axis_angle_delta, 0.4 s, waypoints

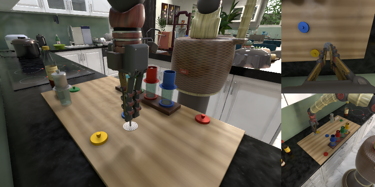R 759 167 133, 1 1 -100, -3 100 1, 10. Camera 952 423 341, -61 -66 -43, -74 67 1

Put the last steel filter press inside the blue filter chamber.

position: -13.8 -3.3 8.6; rotation: -0.23 0.97 -0.02 0.8; gripper: 0.0
